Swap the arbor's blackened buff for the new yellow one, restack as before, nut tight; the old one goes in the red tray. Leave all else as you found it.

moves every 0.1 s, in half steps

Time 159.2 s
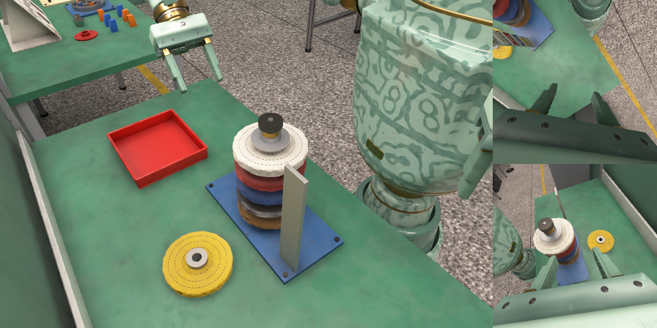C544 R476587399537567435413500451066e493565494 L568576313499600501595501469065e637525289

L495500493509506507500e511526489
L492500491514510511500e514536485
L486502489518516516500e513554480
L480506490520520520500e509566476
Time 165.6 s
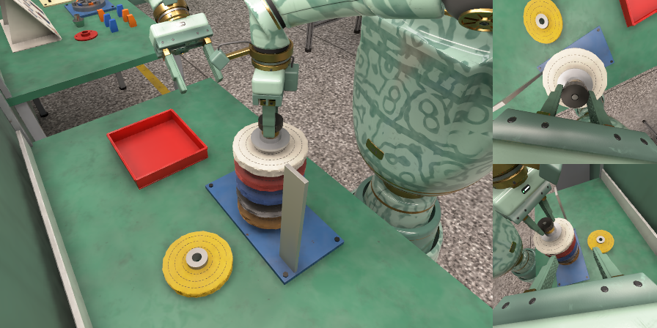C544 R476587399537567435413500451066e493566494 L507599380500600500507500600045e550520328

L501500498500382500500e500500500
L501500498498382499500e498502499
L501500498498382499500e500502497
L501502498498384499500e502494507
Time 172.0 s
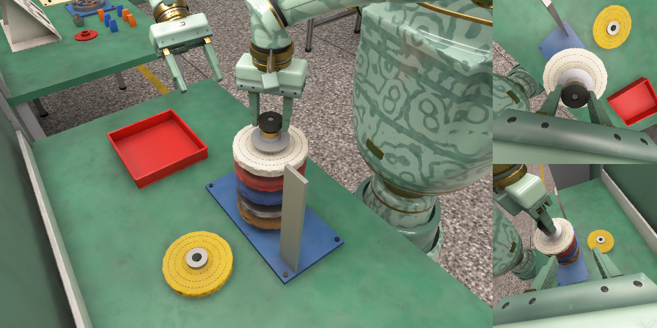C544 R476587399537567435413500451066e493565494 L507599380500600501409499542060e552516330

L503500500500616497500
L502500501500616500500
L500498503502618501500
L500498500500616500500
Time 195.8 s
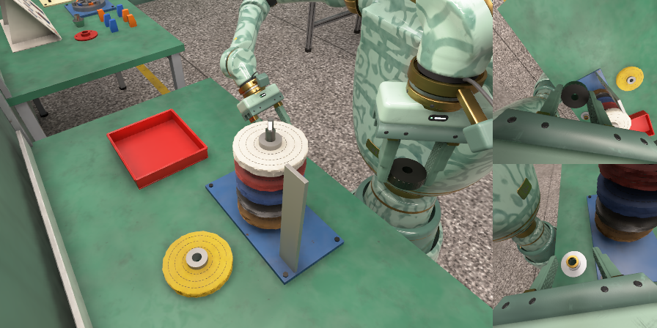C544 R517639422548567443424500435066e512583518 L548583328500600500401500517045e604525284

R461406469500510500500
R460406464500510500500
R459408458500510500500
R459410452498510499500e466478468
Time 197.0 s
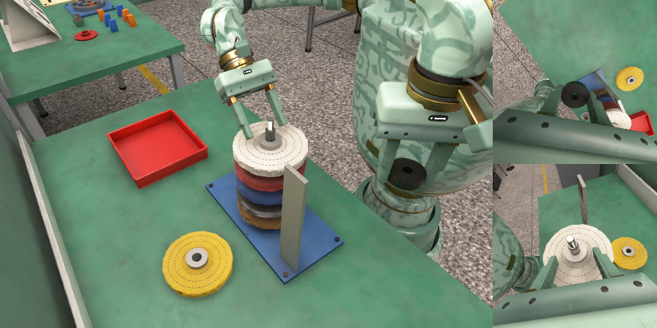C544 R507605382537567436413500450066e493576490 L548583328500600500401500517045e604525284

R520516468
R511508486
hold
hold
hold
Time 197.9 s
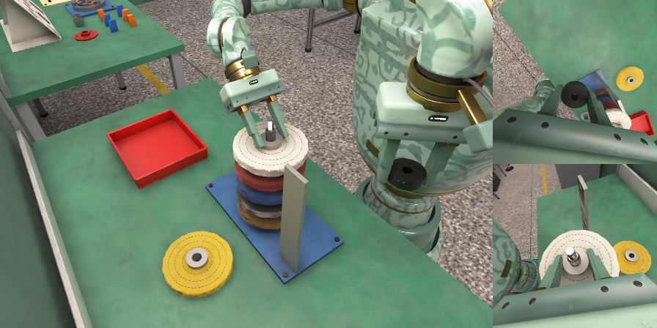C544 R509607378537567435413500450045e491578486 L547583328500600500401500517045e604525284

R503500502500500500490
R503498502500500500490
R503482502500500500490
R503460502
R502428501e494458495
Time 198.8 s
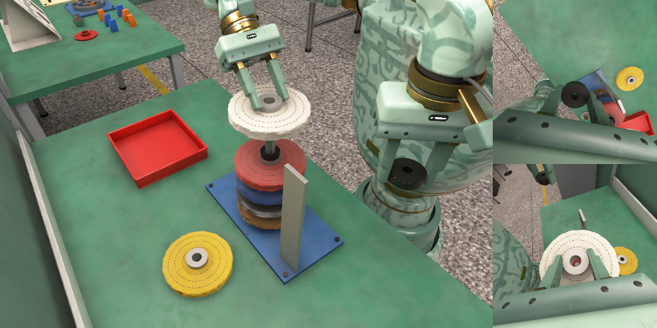C544 R508583379534567435411500454045e490565484 L548583328500600500401500517045e604525284

R446458504500518500500
R425490508500524500500
R411516509499528502500
R407542511499528502500
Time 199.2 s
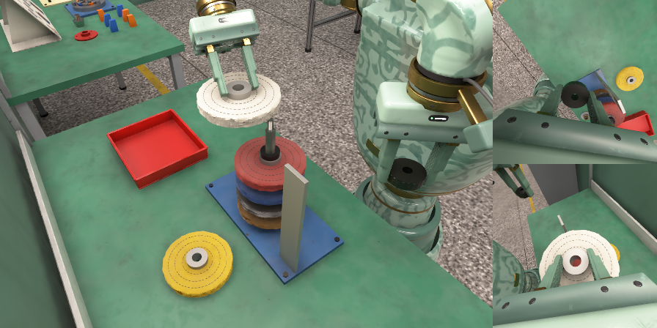C544 R492580380523567430405500470045e490563487 L548583328500600500401500517045e604525284

R412560512500530500500
R423572511500530500500
R431580510499530502500
R436586511499530502500
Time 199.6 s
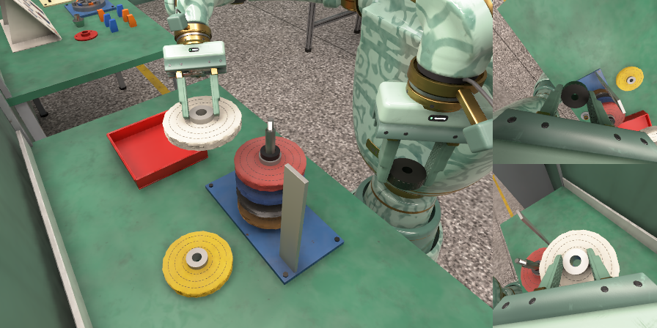C544 R474595382506567426400500492045e492571490 L547583328500600500401500517045e604525284

R440590512500530500500
R446592511502530501500
R453594509500530503500
R457594509499530502500e507536498
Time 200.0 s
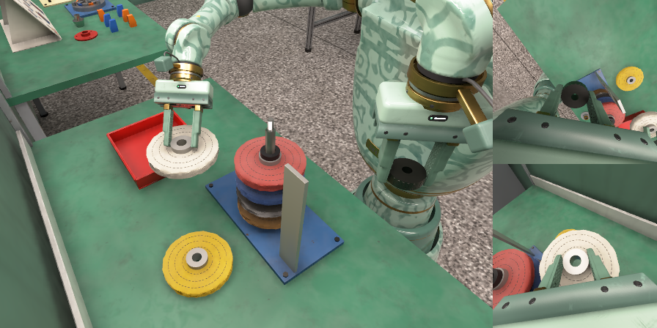C544 R461615384489567427401500515045e494579491 L547583328500600500401500517045e604525284

R460598509500530500500
R463598509500530500500
R467600507499530502500
R472600506499528502500
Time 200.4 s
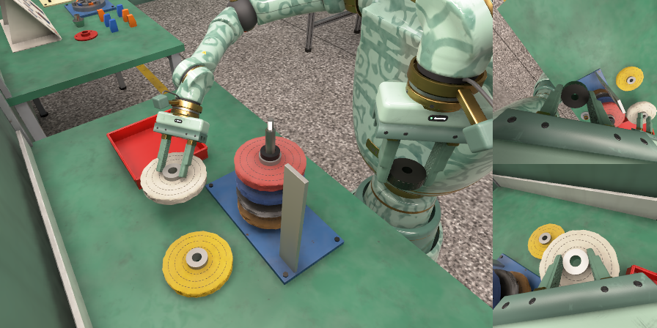C544 R452637386473567431407500537045e496589489 L547583328500600500401500517045e604525284

R478598506500528500500
R488588503500522500500
R496572502499512502500
R502544501500506500500
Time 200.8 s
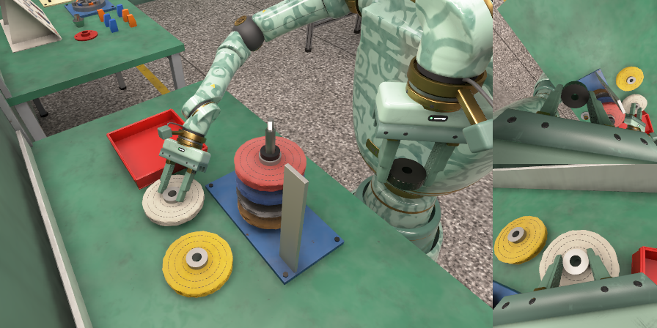C544 R448657386462567436414500551045e499601484 L547583328500600500401500517045e604525284

R503520500
hold
hold
R500498500500500500500
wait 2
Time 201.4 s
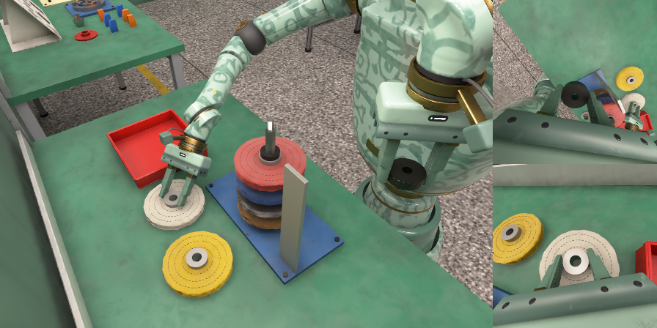C544 R448659386462567437415501552045e500603483 L547583328500600500401500517045e604525284

hold
R503500500500500500521
hold
R503502500502500501500
hold
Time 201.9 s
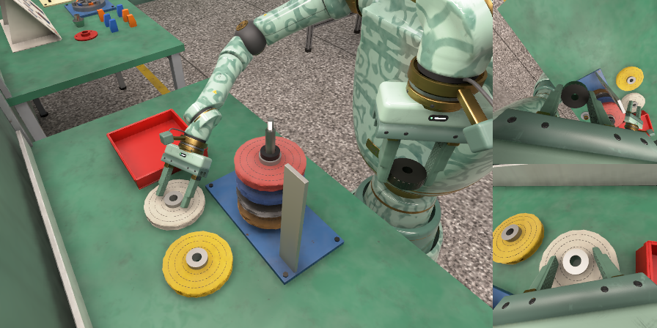C544 R448659386462567437415500552066e500603483 L548583328500600500401500517045e604525284

R502500501
R503488505
R507472511500498500500
R513448515500490500500
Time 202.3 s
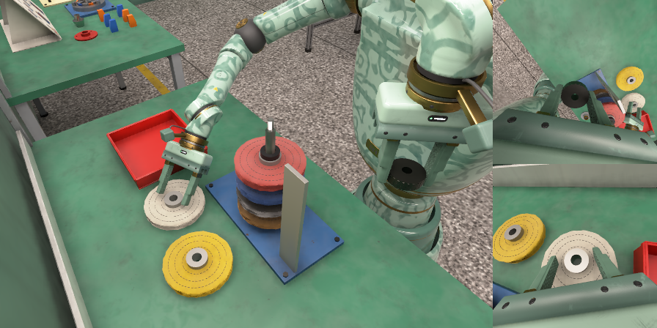C544 R449656387462567437414500552066e500601485 L547583328500600500401500517045e604525284

R525428520500478500500
R538422522500470500500
R547426521500466500500
R554430519500464500500
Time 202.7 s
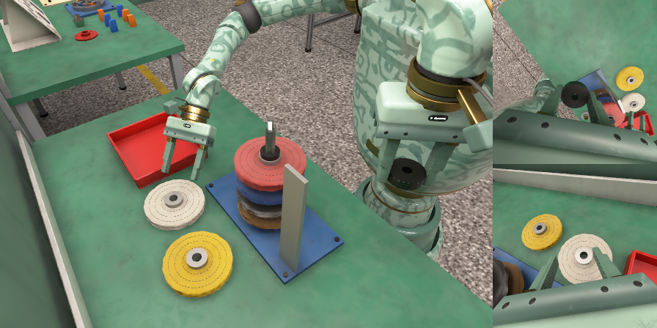C544 R457641392475567430406500534066e499590495 L548583328500600500401500517045e604525284

R560432517500462500500
R567436515501462498500
R569438513501462498500
R571442510498462499500
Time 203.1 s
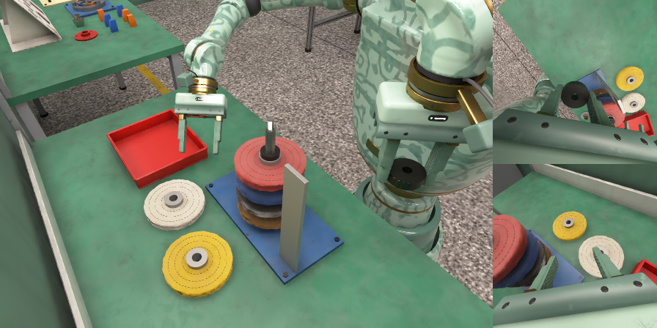C544 R469628395492568427401499510066e500582503 L548583328500600500401500517045e604525284

R576444506498464499500
R580450502500464500500
R582456496501462498500
R585468485500462497500
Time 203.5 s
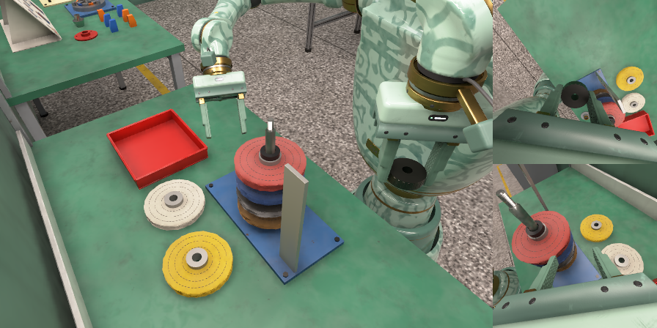C544 R488616396515568428402499479066e500578505 L548583328500600500401500517045e604525284

R583478471498464499500
R576494455500464500500
R564510444500466500500
R551520441500478500500e473512433
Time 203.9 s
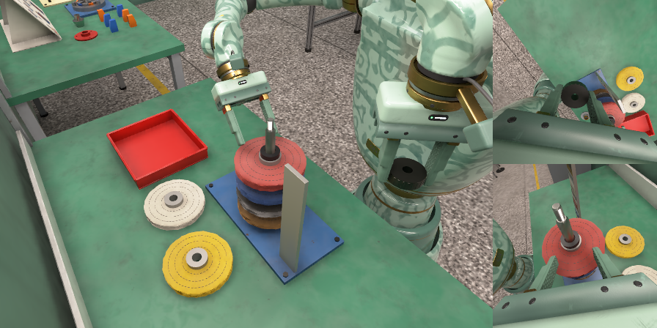C544 R504615387534567434411499454066e495579495 L548583328500600500401500517045e604525284

R539522444e480510444
R524514463
R512508481
hold
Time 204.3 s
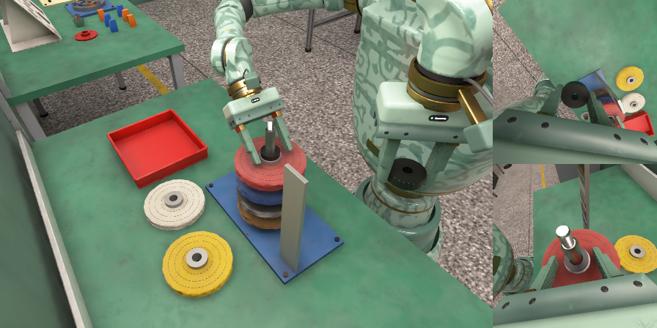C544 R510618378536567436413500451066e492581486 L548583328500600500401500517045e604525284

hold
R500504500500500500500
hold
R500504503
hold
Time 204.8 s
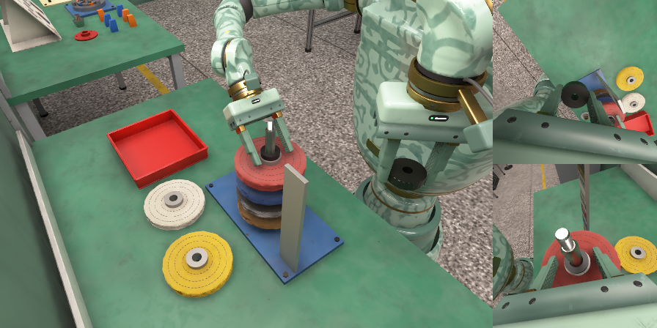C544 R510618378536567435413500451066e492581486 L548583328500600500401500517045e604525284

R498502503
R496502502500500500460
R498502503500500500460
R500502503502500501460
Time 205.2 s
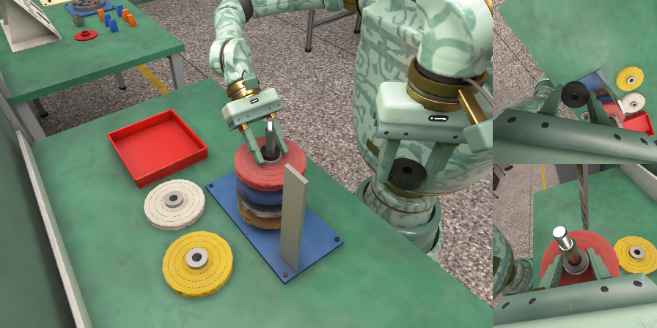C544 R509618378537567435413500451045e492581486 L547583328500600500401500517045e604525284

R503502502502500501490
R503502502500500500490
R502488504501500498490
R502468504
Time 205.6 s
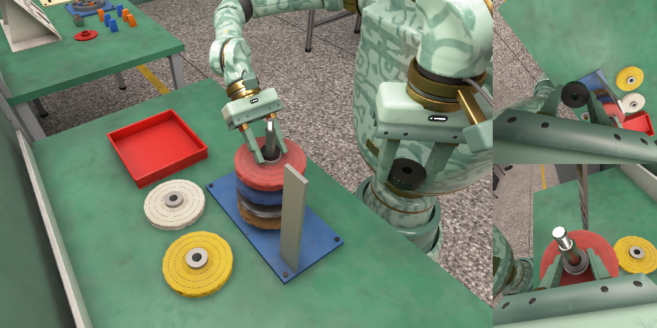C544 R509617378537567435413500451045e492581486 L547583328500600500401500517045e604525284

R502432501
R500404503
R500390503
R500390503
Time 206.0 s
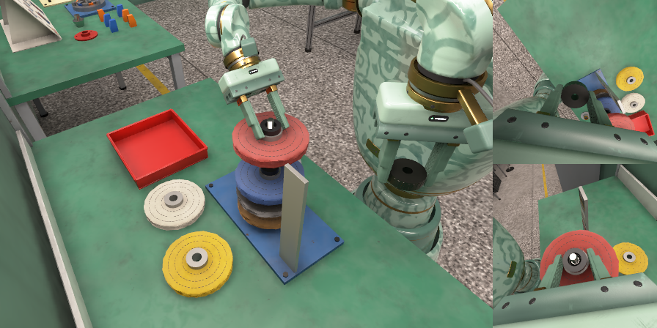C544 R509599378537567436413500451045e490572485 L548583328500600500401500517045e604525284

R498398509
R495410519499502502500
R489436540
R483466560500502500500
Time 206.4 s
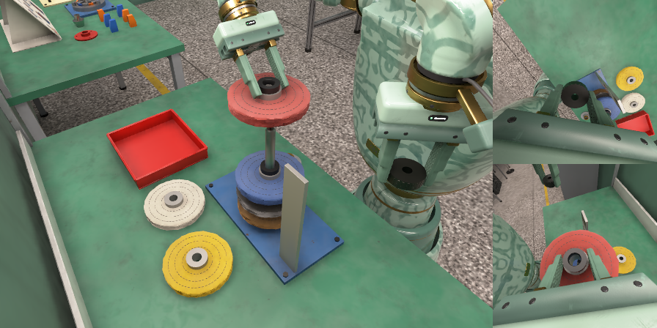C544 R508580383536568436413500451045e491563488 L548583328500600500401500517045e604525284

R478498580498504499500
R474524591
R476546593501502498500
R478560587503502500500
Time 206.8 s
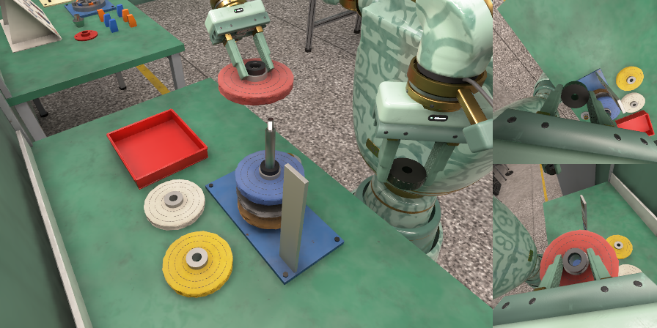C544 R503584402534567434411500454045e499566506 L547583328500600500401500517045e604525284

R478570580502502501500
R480578574500502500500
R482582572500504500500
R484584569
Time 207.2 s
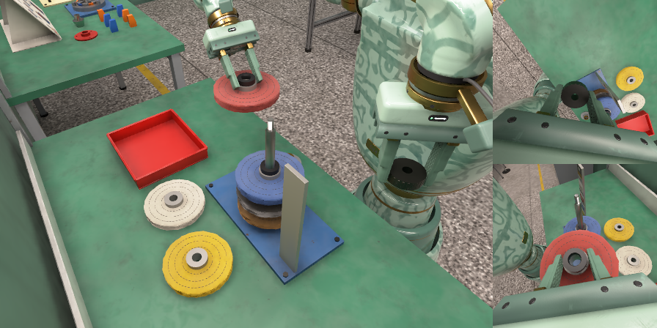C544 R498601418533567433410500456045e511570520 L547583328500600500401500517045e604525284

R483586563503502500500
R484588559503502500500
R486590557
R488592554500504500500
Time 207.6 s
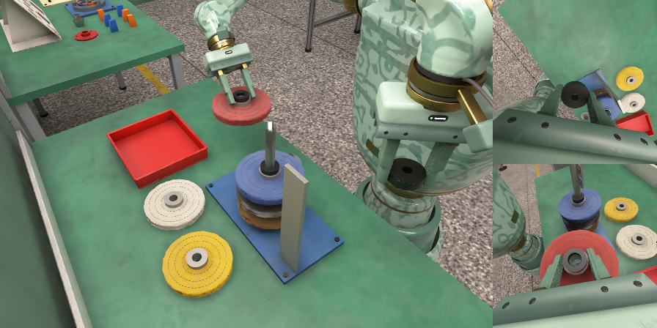C544 R494620431532567433410500457045e519572526 L547583328500600500401500517045e604525284

R489594550
R489594547503502500500e503512500
R491596541503504500500e497514495
R492600537
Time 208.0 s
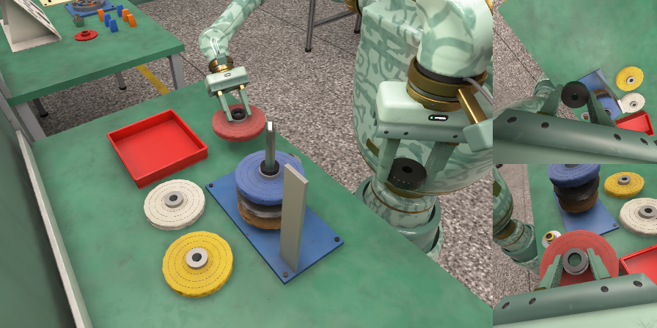C544 R491642442530567432408500460045e520575526 L547583328500600500401500517045e604525284

R495592526
R499574514
R501548506
R500524500500502500500
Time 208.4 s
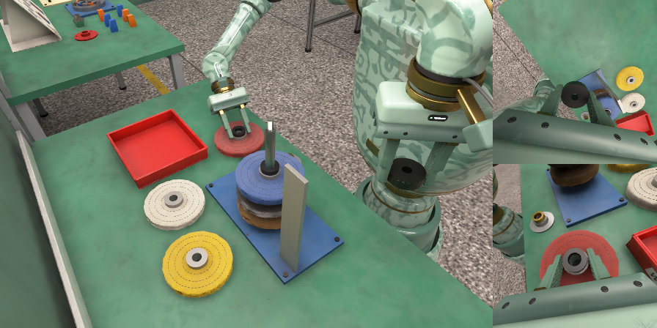C544 R490659445529567432408500461045e518582523 L547583328500600500401500517045e604525284

R500508500
hold
hold
R502504501
R502504501502500501521
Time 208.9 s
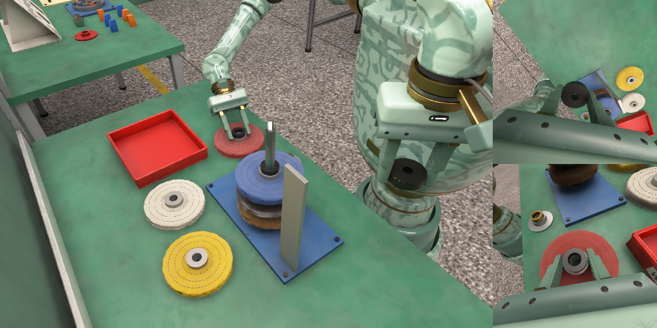C544 R490659445529567431408500461045e518582523 L548583328500600500401500517045e604525284

hold
hold
hold
R503500502
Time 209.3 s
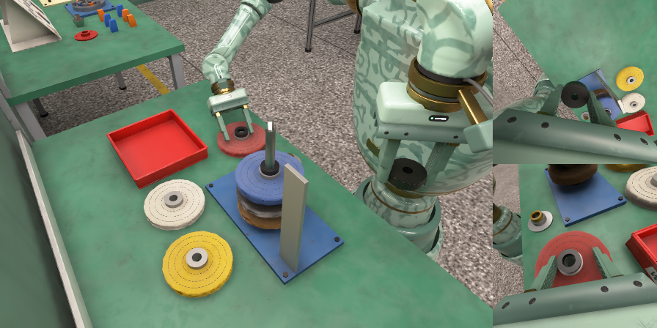C544 R489659445529567431408500461065e518582523 L548583328500600500401500517045e604525284

R501486506
R497466510
R495444506
R497430495500498500500
